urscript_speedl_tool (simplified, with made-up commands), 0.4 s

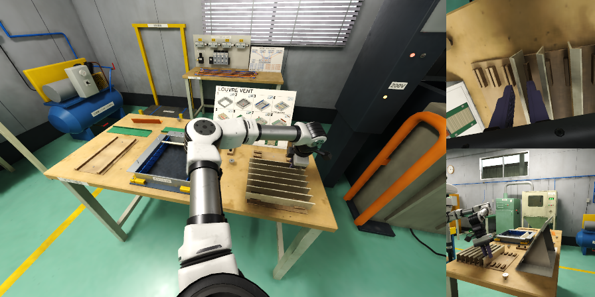R 308 500 509, 7 94 35, -19 35 -92, 19. Base. Head 0 39. Camera 551, 0 63 78, 100 0 0

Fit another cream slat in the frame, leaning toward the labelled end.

speedl(in_tool([0.000, 0.000, 0.000, 0.00, 0.00, 0.00]), a=5)
rq_move(255)
set_base([0.000, 0.000, 0.000])
set_head([0.00, 0.00])
